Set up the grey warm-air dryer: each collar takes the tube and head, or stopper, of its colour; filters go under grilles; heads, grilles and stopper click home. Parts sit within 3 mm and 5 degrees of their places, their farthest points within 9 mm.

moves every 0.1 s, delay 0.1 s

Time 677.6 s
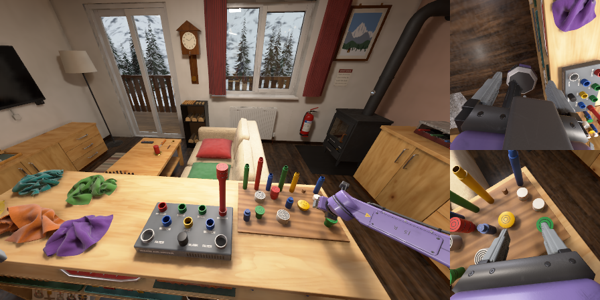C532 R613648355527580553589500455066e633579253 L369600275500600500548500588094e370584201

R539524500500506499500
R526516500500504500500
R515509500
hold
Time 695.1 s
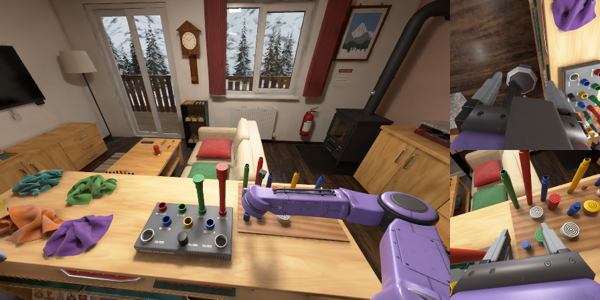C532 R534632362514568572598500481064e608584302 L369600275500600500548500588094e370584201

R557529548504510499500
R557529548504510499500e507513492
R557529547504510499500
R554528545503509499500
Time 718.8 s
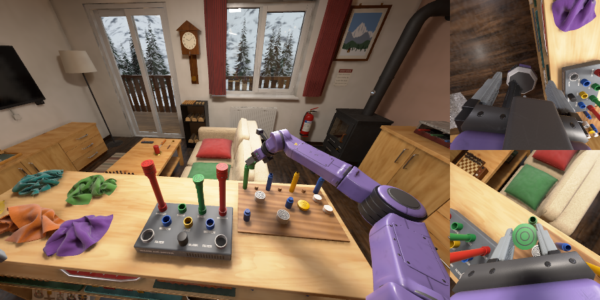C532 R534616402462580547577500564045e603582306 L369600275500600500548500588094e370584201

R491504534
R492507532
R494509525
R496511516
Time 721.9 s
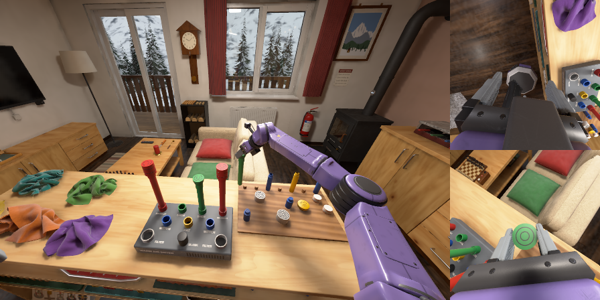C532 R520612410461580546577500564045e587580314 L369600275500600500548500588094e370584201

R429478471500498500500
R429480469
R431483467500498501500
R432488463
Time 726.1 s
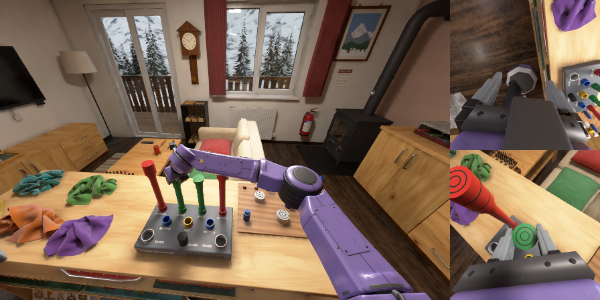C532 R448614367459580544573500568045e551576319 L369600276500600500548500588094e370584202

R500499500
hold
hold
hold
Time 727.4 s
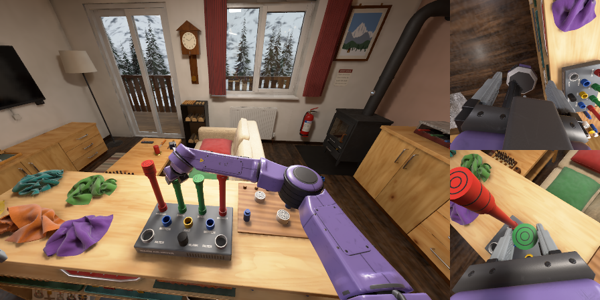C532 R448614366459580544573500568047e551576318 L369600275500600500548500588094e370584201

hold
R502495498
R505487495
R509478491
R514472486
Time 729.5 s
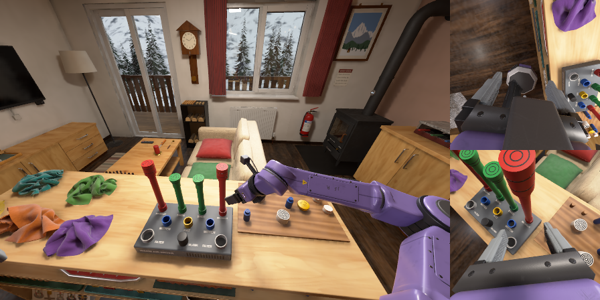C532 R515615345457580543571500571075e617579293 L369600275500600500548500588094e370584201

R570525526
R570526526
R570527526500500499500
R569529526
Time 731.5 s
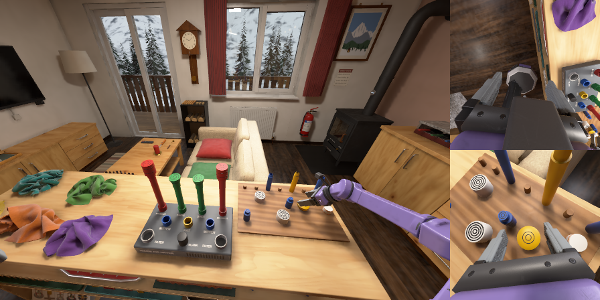C532 R604661378460580545575500566075e628586275 L369600275500600500548500588094e370584201

hold
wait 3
R500506499
R500512499
R500520499
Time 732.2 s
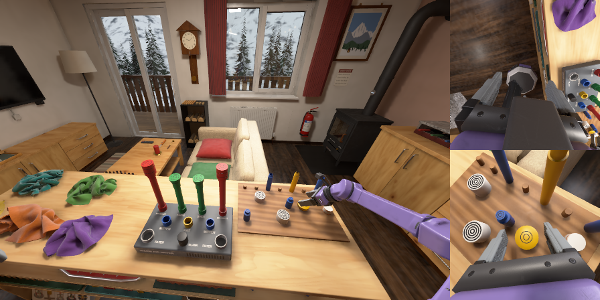C532 R604661378461580546576500565075e627586275 L369600275500600500548500588094e370584201

R500524500
R500524500
R500520500
R500513500
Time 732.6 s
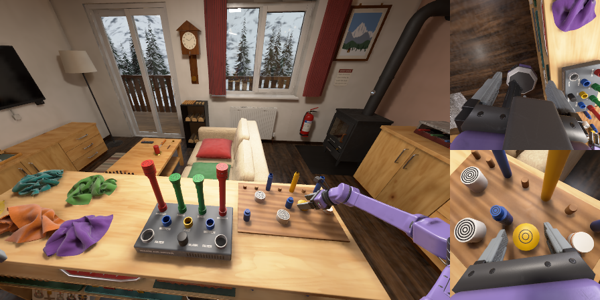C532 R604667378461580546576500565075e626587278 L369600275500600500548500588094e370584201

hold
hold
hold
hold
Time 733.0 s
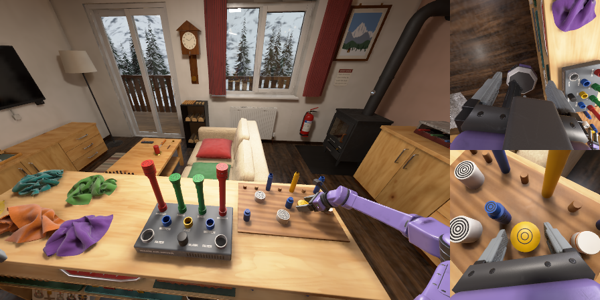C532 R604671378461580546576500565075e626587279 L369600275500600500548500588094e370584201

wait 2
R500500500500500500460
R500500500500500500460
R500500500500500500460
R500500500500500500490
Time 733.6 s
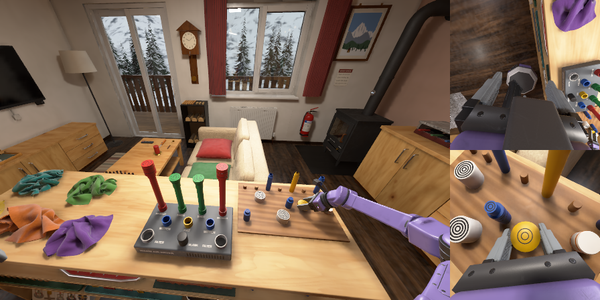C532 R604671378461580546576500565056e626587279 L369600275500600500548500588094e370584201

R500495500500500500490
R500487500500501500490
R501475503500503500500
R503461507500508500500
R503450513500513500500
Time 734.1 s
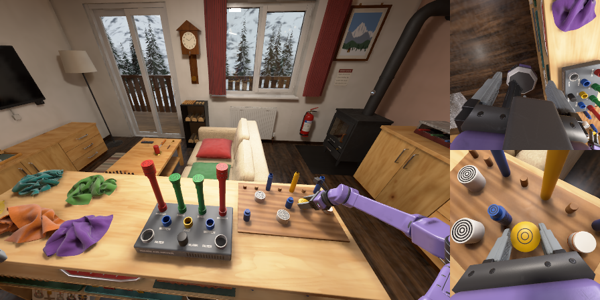C532 R604667378461580546577500564056e626587278 L369600275500600500548500588094e370584201

R501442520500518500500
R497439525500520500500
R495438527500522500500
R494440527500521500500
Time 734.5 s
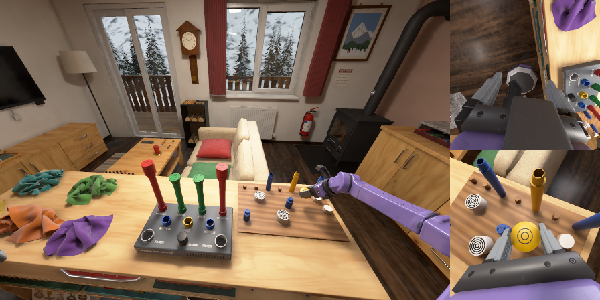C532 R605651384470580552587500550056e628585275 L369600275500600500548500588094e370584201

R494445524500520500500
R496454520501516500500
R497465515501513500500
R498476511501509500500
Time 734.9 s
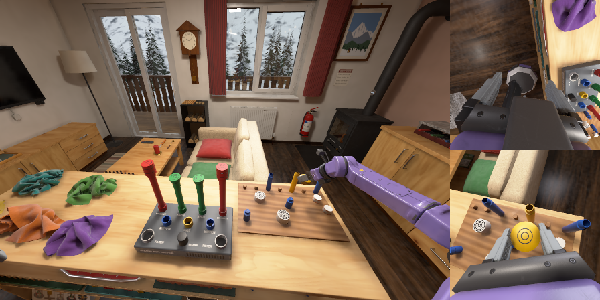C532 R603636390480580556594500534056e627583277 L369600275500600500548500588094e370584201

hold
hold
hold
hold
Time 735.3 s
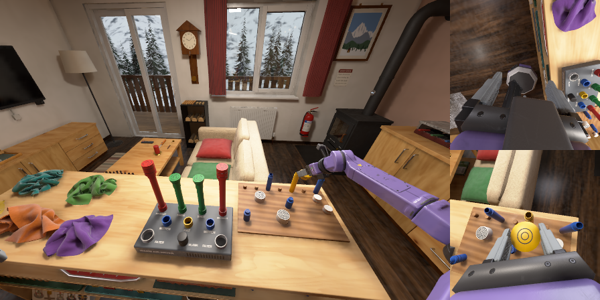C532 R603630393484580558597500526056e626582278 L369600275500600500548500588094e370584201

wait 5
R499501500
hold
hold
hold
hold
R500500510
R499501520
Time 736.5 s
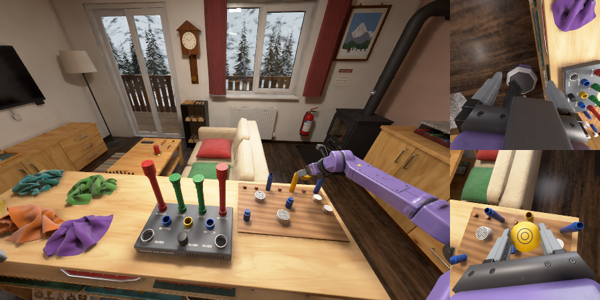C532 R602630393484580558597500526056e626582278 L369600275500600500548500588094e370584201

R498502532
R498504537
R498506535500500500500
R498507529
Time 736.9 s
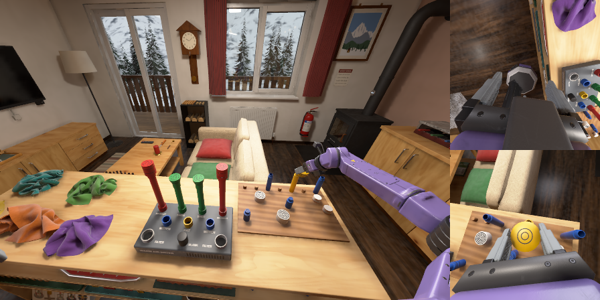C532 R602631401484580558596500526056e622581286 L369600275500600500548500588094e370584201

R499509519
R500509510
R501510504
R500510501
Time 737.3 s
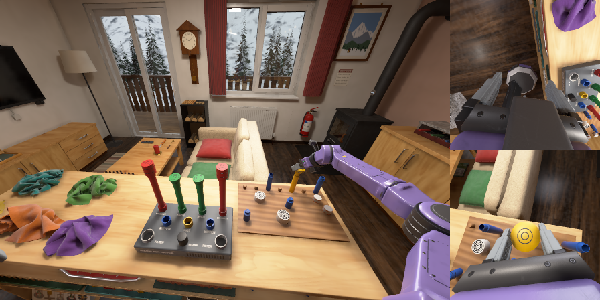C532 R602633408484580558596500526056e617581293 L369600275500600500548500588094e370584201

R501513500
R501515500499500500500
R502517500
R502519500498500499500
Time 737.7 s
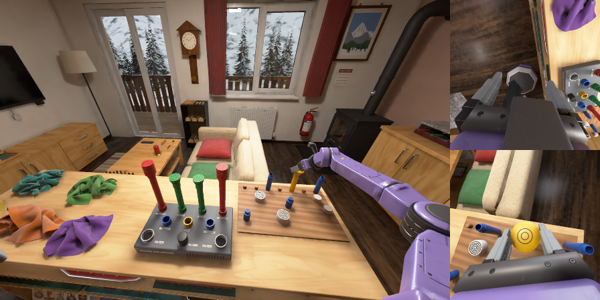C532 R602637408484580558596500526056e616582293 L369600275500600500548500588094e370584201

R502522501497500499500
R503523502
R503523501
R503523501497500500500
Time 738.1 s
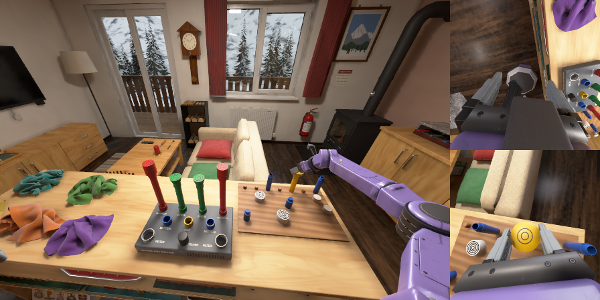C532 R602639410484580558596500526056e616582296 L369600276500600500548500588094e371584202

R503523502496500500500
hold
hold
hold
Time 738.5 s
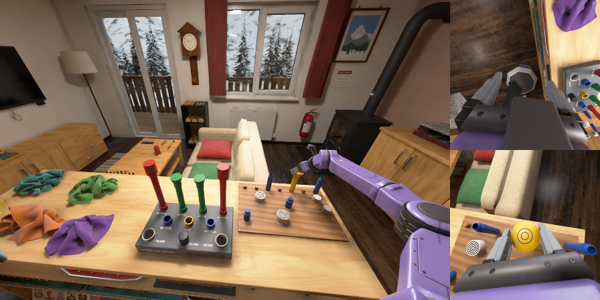C532 R603639410484580558596500526056e616583297 L369601276500600500548500588094e371584203

R501512501498500500500
R499501500499500500500
R499488500500500500500
R498475499
R492468495
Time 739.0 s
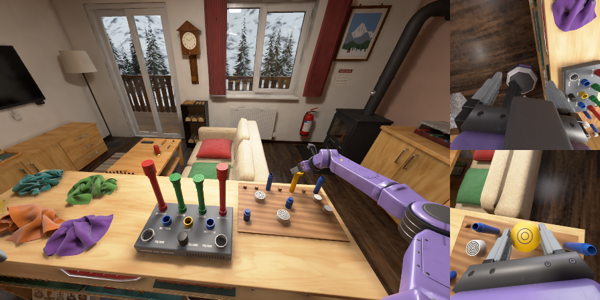C533 R602638408484580558597500526056e616582293 L369600275500600500548500588094e370584201

R483467487
R469474477
R456480470
R447485463
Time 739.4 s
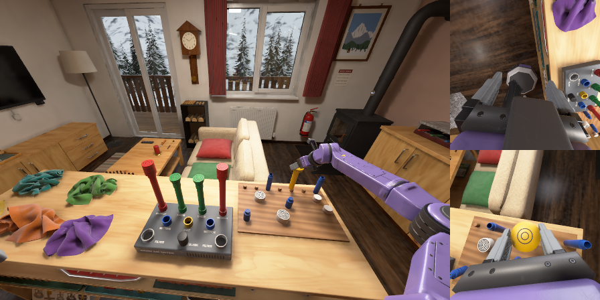C532 R597629405485580559597500526056e619579291 L369600276500600500548500588094e371584201

R440486458
R436486455
R434486454
R434487454
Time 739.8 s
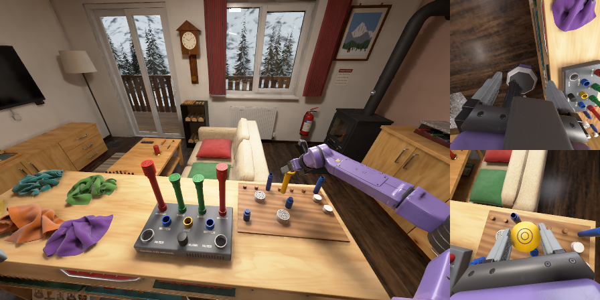C532 R579625392485580559597500526056e623579284 L369600275500600500548500588094e370584201

R434488455
R434489455
R433489455
R433489455e490494515
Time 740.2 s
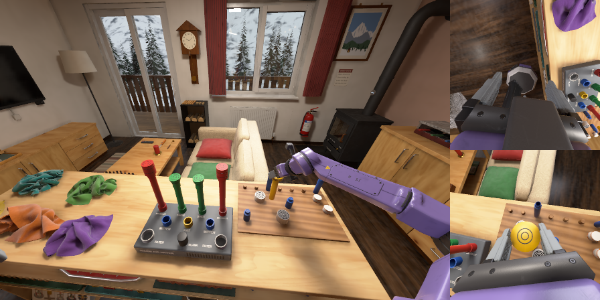C532 R559621379485580558597500526056e623578283 L369600275500600500548500588094e370584201

R433490455e486493520
R433491455
R433492456
R433494457
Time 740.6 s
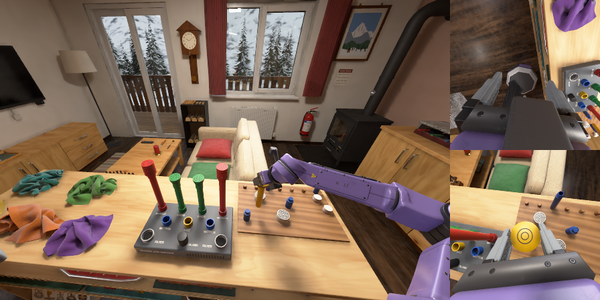C532 R539618365485580558597499526056e620576288 L369600275500600500548500588094e370584201

R432494458
R430495461
R429496464
R427496469
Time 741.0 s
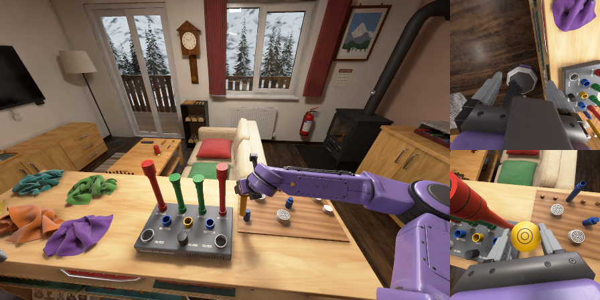C532 R519616353485580558597499526056e610570299 L369600275500600500548500588094e370584201

R425497475
R422497482500500501500e427487534
R421498489
R420500496
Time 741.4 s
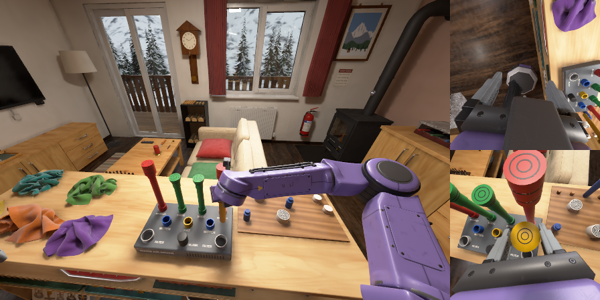C532 R496615346485580558597499526056e591564310 L369600275500600500548500588094e370584201

R421502502
R426505507
R434507509
R447508509
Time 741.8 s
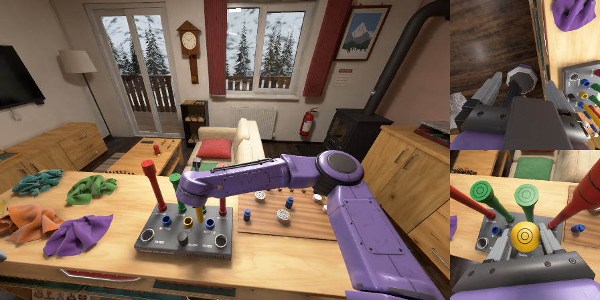C532 R473616346485580558597500525056e567563316 L369600275500600500548500588094e370584201

R461507508
R477505506
hold
hold
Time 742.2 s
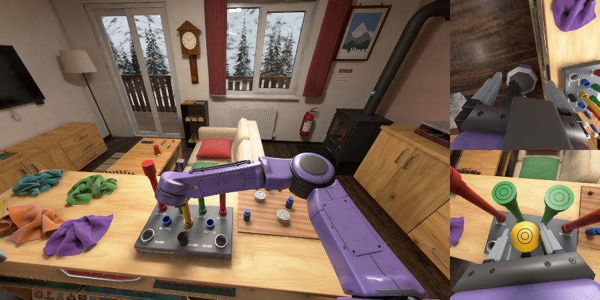C532 R461618348485580558597500526056e553565317 L369600275500600500548500588094e371584201

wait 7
R501499500
hold
hold
R501501500
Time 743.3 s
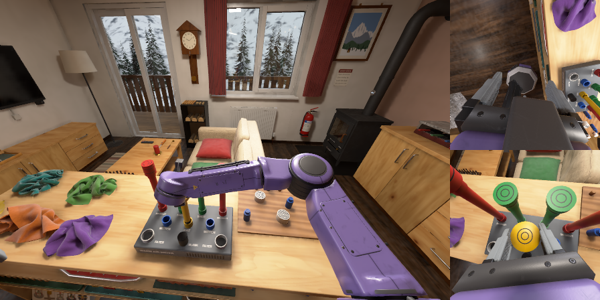C532 R460618348484580559597500526056e553565317 L369600275500600500548500588094e370584201

R501503501
R501505501
R500507501
R500507500
R500508500
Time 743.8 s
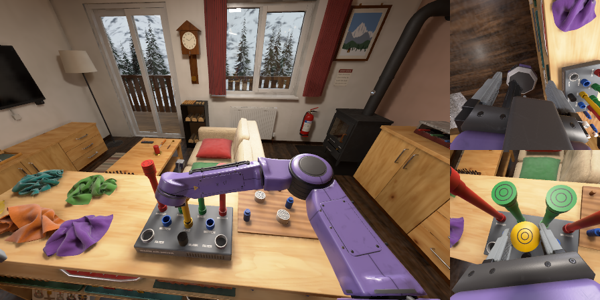C532 R460619349484580559597500526056e553566317 L369600275500600500548500588094e370584201

R500507499
R500507500
R500507500
R501508500
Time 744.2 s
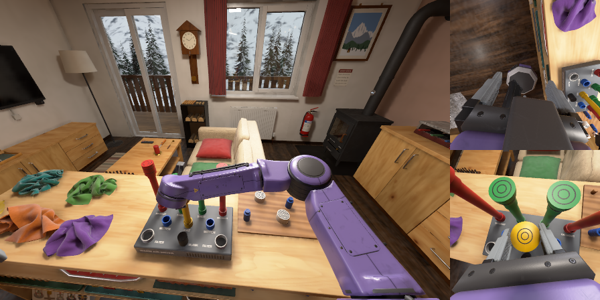C532 R460621349484580559597500526056e552567317 L369600275500600500548500588094e370584201

R501508500
R501508500
R500507500
R500507500
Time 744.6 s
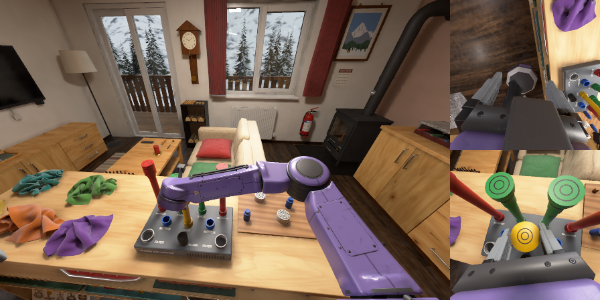C532 R460624349484580558597500526056e552568317 L369600275500600500548500588094e370584201

R500507500
R500507500
R500507500499500499500
R500507500
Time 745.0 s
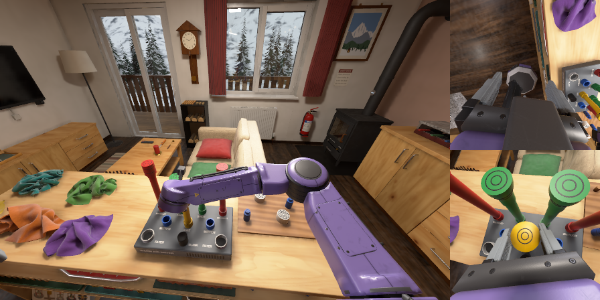C532 R460626349484580558597500526056e552569318 L369600275500600500548500588094e370584201

R501506500
R501504500
R501503500
R500500500500500500500
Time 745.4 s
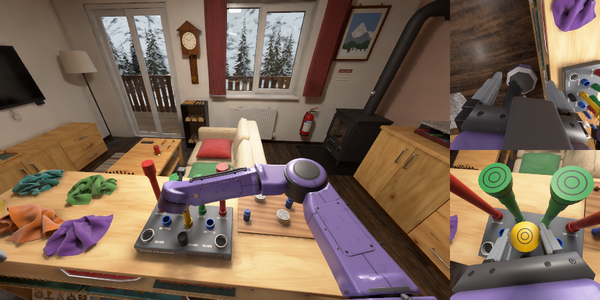C532 R460628349485580558597500526056e552570318 L369600275500600500548500588094e370584201

R500499500
hold
hold
hold
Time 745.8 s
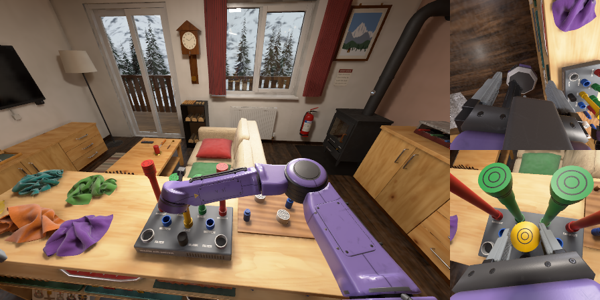C532 R460627349485580558597499526056e552569318 L369600275500600500548500588094e370584201

hold
hold
R500500500500500500515
hold
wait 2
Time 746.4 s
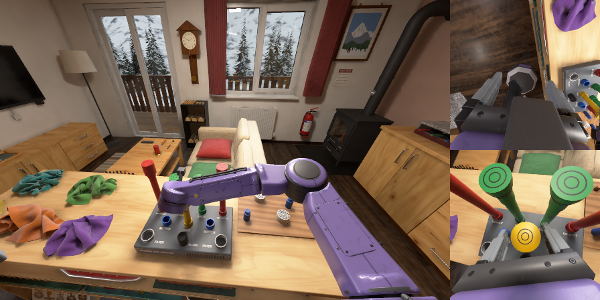C532 R460627349485580558597500526071e552569318 L369600275500600500548500588094e370584201

R501495498
R502487494
R505478491
R509473489
R519475490500502500500
